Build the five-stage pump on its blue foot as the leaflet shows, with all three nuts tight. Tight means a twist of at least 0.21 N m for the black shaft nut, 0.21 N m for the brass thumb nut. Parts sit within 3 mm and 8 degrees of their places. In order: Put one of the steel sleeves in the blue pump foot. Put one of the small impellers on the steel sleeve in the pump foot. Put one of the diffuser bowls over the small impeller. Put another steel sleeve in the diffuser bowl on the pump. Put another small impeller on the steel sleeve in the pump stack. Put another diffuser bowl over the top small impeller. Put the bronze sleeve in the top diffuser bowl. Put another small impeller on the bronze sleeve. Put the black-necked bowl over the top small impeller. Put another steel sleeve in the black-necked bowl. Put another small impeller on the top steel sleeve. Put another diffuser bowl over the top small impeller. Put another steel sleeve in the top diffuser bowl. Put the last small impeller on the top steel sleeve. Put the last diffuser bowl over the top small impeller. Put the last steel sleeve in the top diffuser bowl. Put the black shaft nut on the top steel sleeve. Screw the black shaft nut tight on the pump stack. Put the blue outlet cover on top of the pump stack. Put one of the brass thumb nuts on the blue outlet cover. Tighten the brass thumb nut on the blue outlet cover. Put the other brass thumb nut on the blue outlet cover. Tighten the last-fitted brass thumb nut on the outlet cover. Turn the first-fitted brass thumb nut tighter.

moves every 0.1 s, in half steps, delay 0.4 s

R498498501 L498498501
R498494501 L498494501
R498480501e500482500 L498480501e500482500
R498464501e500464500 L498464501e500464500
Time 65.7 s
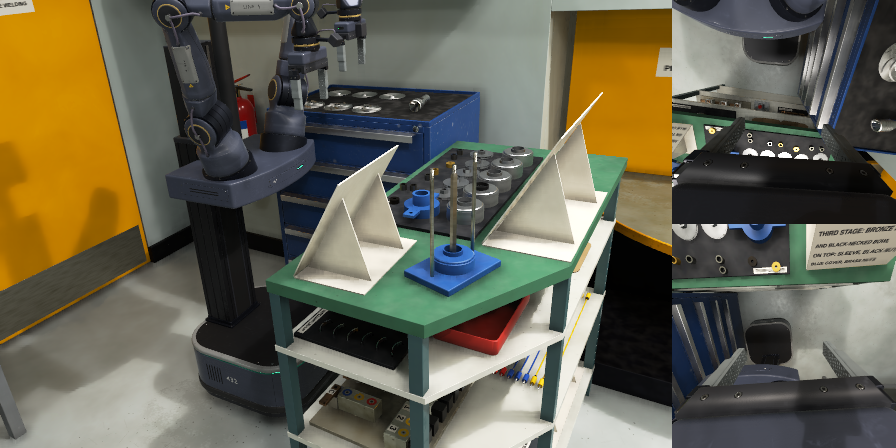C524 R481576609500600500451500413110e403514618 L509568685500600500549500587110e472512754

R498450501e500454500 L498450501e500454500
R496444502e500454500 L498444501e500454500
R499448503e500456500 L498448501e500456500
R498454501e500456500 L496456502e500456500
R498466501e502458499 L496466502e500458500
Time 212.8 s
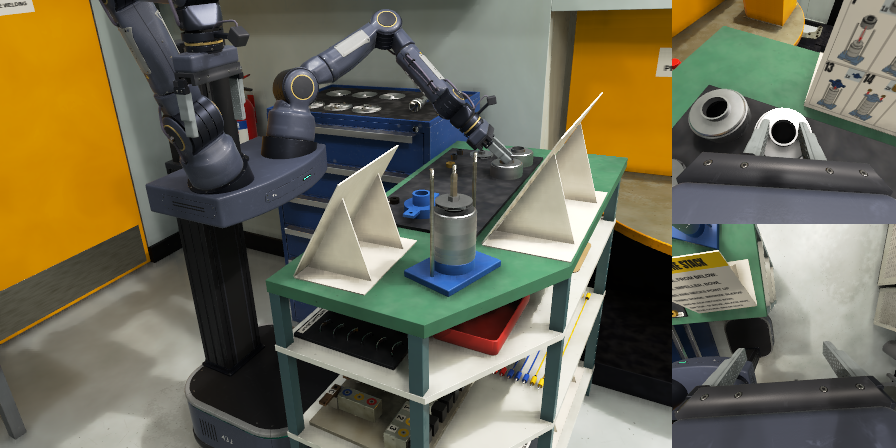C524 R445559498500600500446500416110e393496557 L617634643570568479471500404041e535545702

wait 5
L499474503
L497446499
L492414484500502500500e473426475
L481404465500504500500
L468410440500510500500
L459430422499514498500
L456446410499516498500
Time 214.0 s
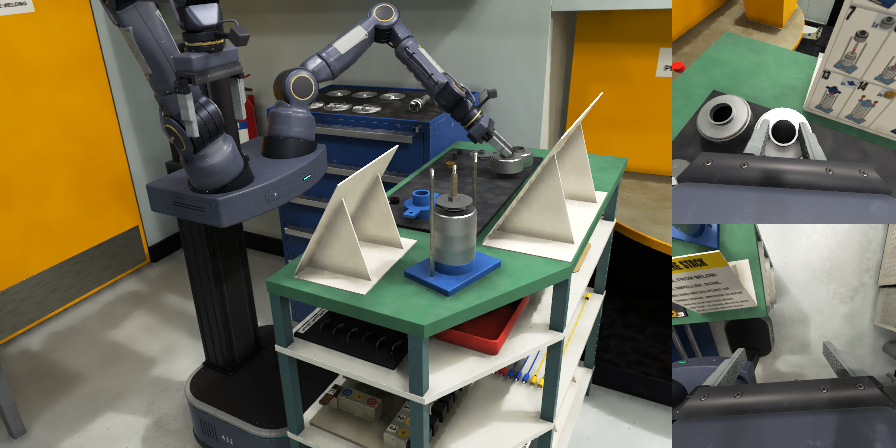C524 R445559498500600500446500416110e393496557 L616625643570568479471500404041e532536699

L454450406500514500500
L453450405500514500500e494476468
L452452407500516500500
L452452407499516498500
L452450407499516498500
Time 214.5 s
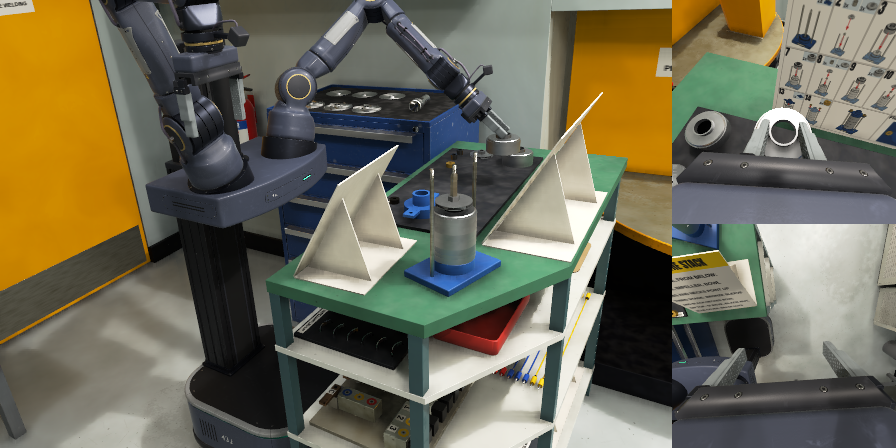C524 R445559498500600500446500416110e393496557 L607608623567568471460500408041e526522689

L451452406500516500500
L454452406498516501500e506496468
L453452405497516499500e509500469
L453452409499514498500e509502466
L452450407499514498500
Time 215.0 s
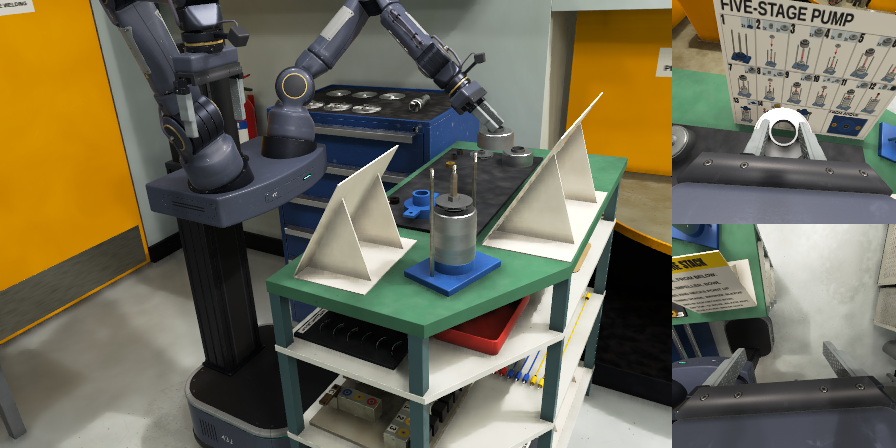C524 R445559498500600500446500416110e393496557 L593595596562569461447500415041e525518681

L453452409500516500500
L451452406500516500500
L451452410499516498500
L449450407497516499500
L450452408497516499500e513514445
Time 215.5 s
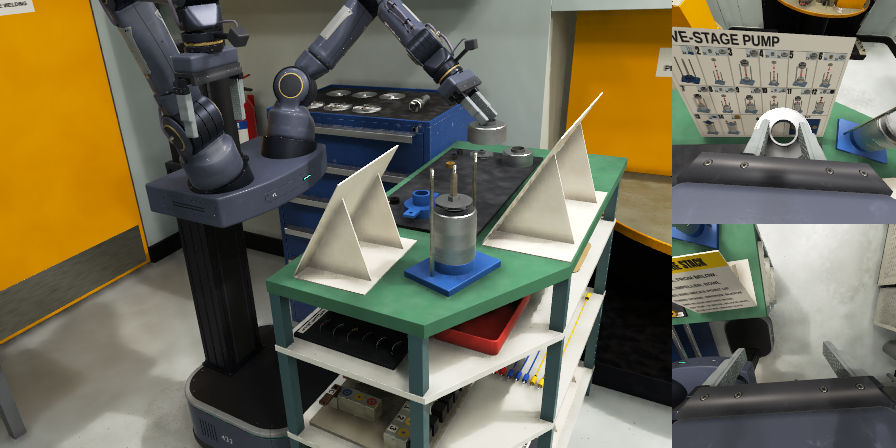C524 R445559498500600500446500416110e393496557 L583584574556568454437500422041e527518672

L449460409500516500500
L446466409499514498500
L439474406499510498500
L436484408499506498500
L434496416e491516421
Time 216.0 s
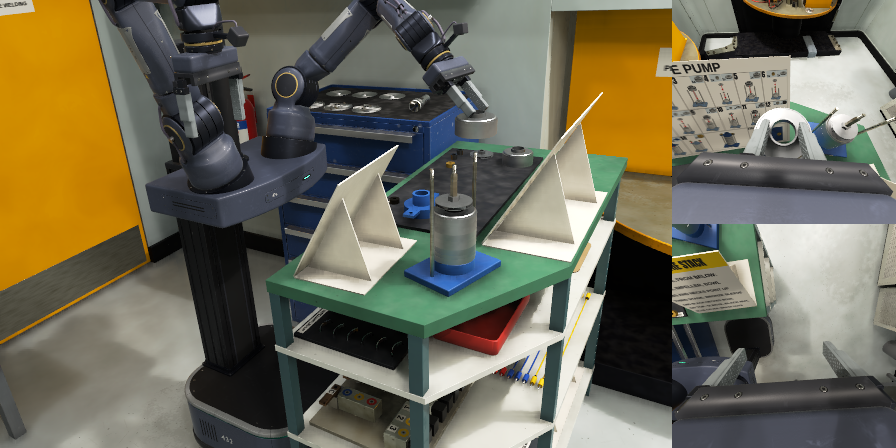C524 R445559498500600500446500416110e393496557 L570573550549568446427500432041e530520658

L437504424498502501500
L444508436
L455508450
L469504470
L483502484
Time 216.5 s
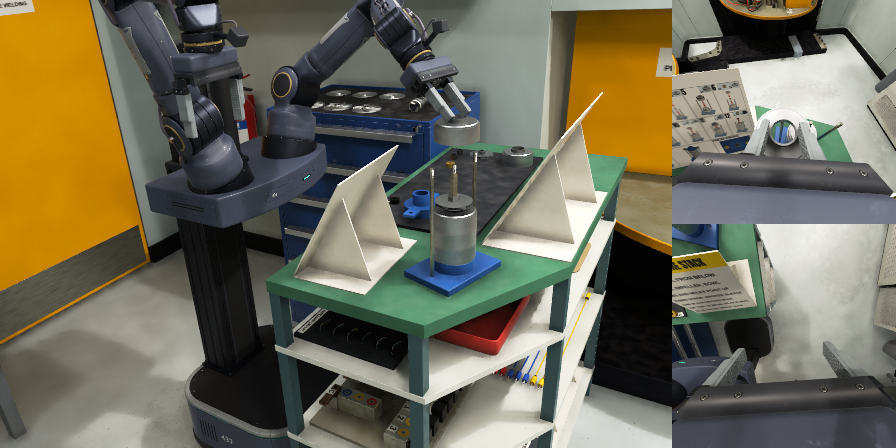C524 R445559498500600500446500416110e393496557 L554571527547568444423500436041e528523638

L493498497
L497496502
hold
hold
hold
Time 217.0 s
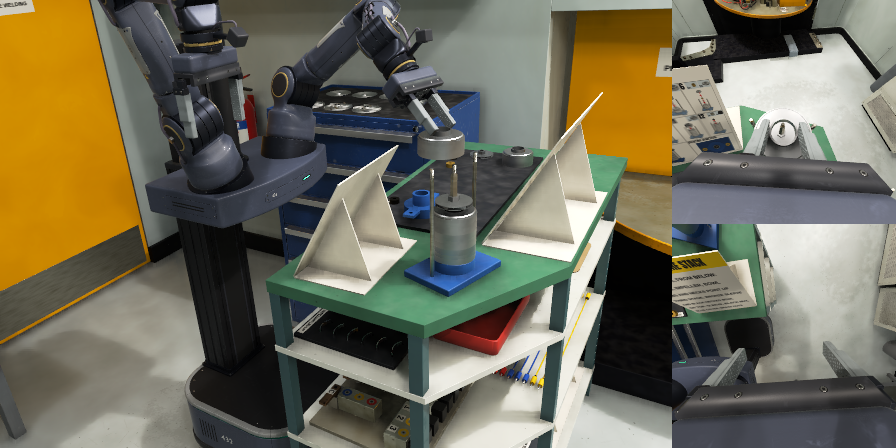C524 R445559498500600500446500416110e393496557 L548573518546568444423499436041e525525629

hold
hold
hold
hold
L500496504
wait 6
L511502488
L525512473501500497500
L528540469
L520566478e513540471
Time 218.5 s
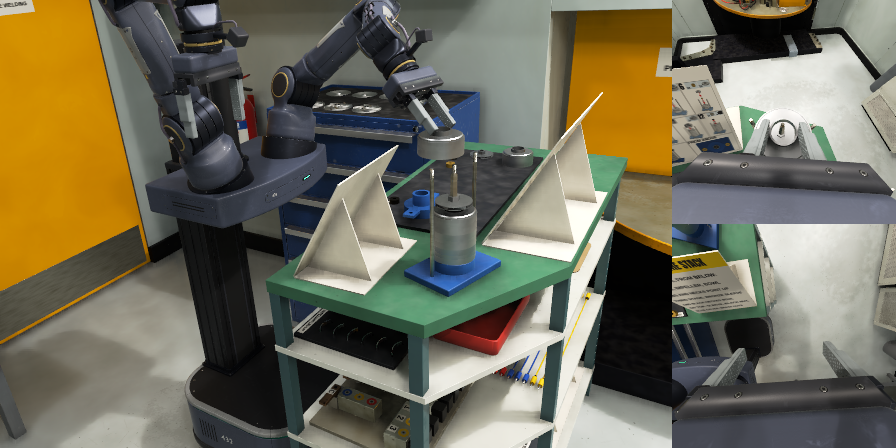C524 R445559498500600500446500416110e393496557 L548573518546568443423499436041e525525630

L509584492e515540479
L503590501e514534484
L498578504e510528486
L498560504
L498540504
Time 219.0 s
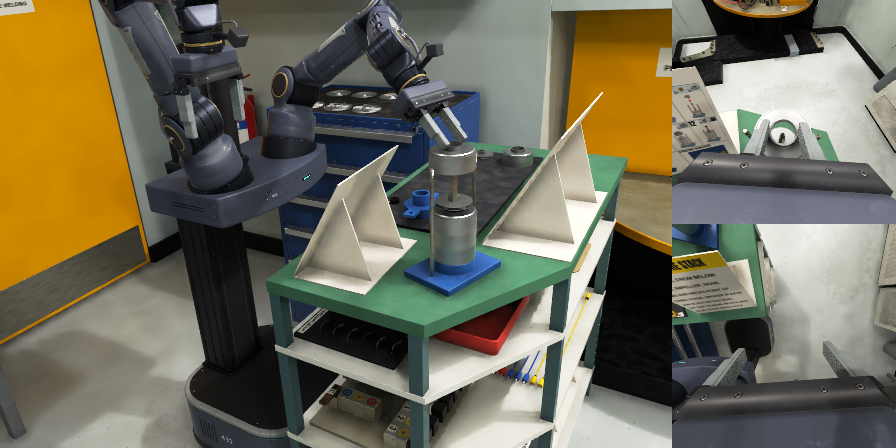C524 R445559498500600500446500416110e393496557 L553583512547568444423501436041e527533622

L499526503500500500518
L499512506
hold
hold
L499500503
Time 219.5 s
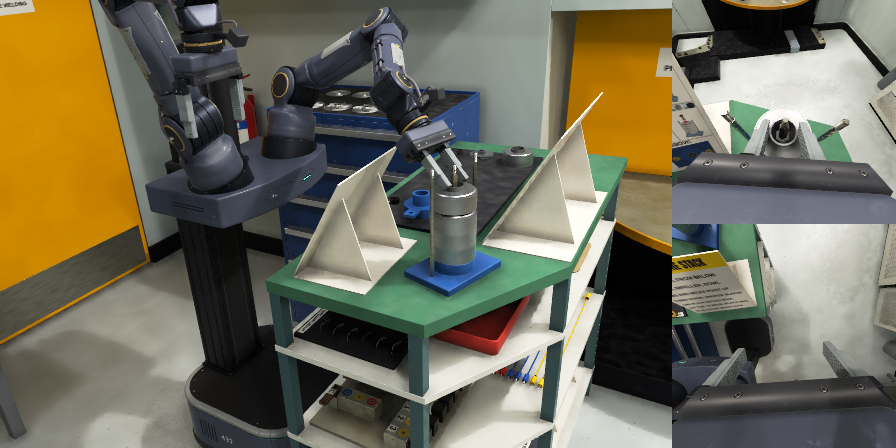C524 R445559498500600500446500416110e393496557 L553601512547568444423501436041e528538620

hold
hold
hold
L490476514
L479452527
L467424542
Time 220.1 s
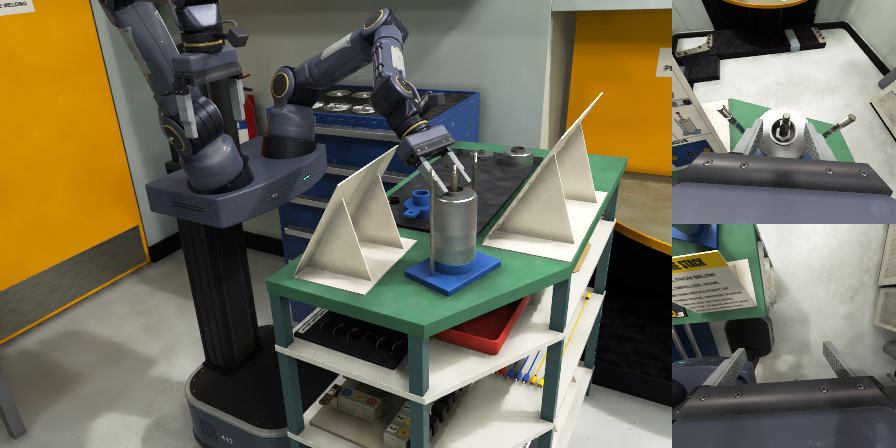C524 R445559498500600500446500416110e393496557 L553601512547568444423501436059e529538620

L464416553500498500484e491444550
L473422573500492500500
L487446593501486502500
L505482607501478502500
L523512613500474500500
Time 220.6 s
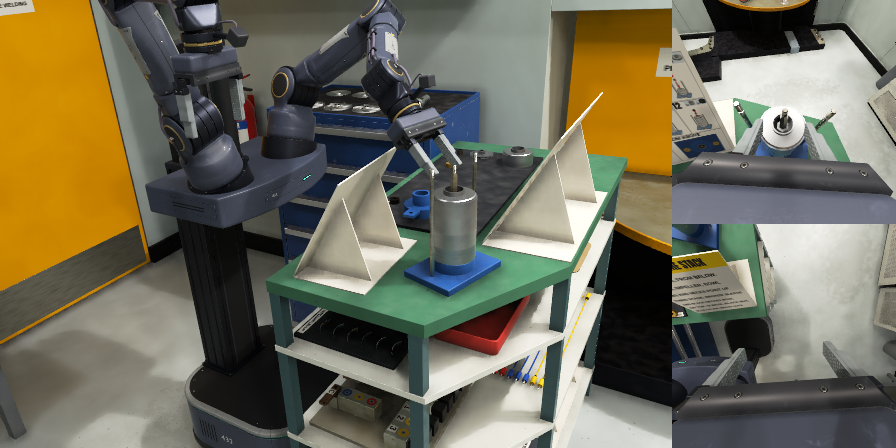C524 R445559498500600500446500416110e393496557 L547589519547568444423501436059e527528628

L531528615500472500500e497476560
L534532615501470502500e498482558
L531534615501470502500e495482553
L530532613500470500500e491482550
L530532613500470500500e492484547
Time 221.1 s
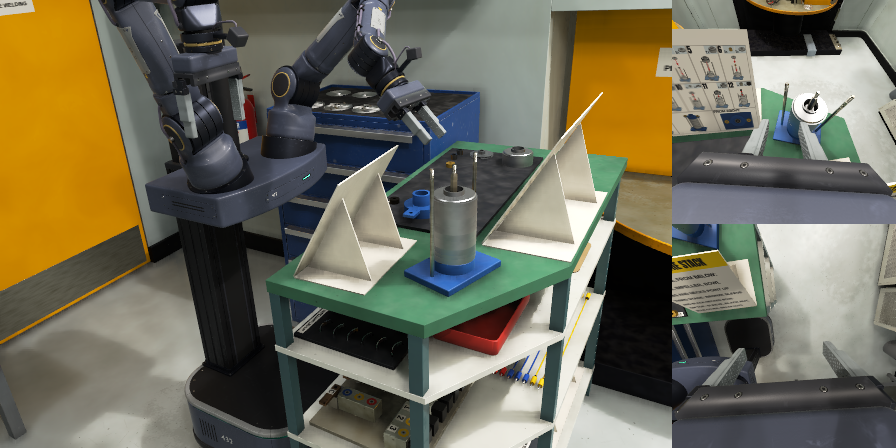C524 R445559498500600500446500416110e393496557 L549585545557568453436500423043e524517645

L530532613500470500500e491488546
L530530613500470500500e490490544
L528532614500470500500e491490543
L528532614501472502500
L530532613501472502500
